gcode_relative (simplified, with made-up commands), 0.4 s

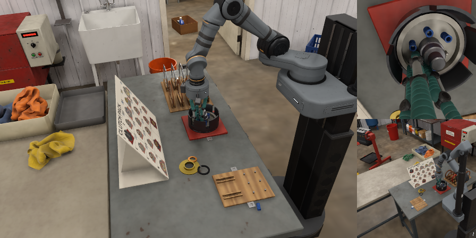R 509 -80 935, -1 0 -100, -87 -49 1, 18. Base. Camera 771 960 1753, -13 -79 -60, -98 21 -6

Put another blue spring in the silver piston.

G91 G1 X-0.7 Y0.4 Z23.9 A0.0 B0.0 C0.2 S18.8
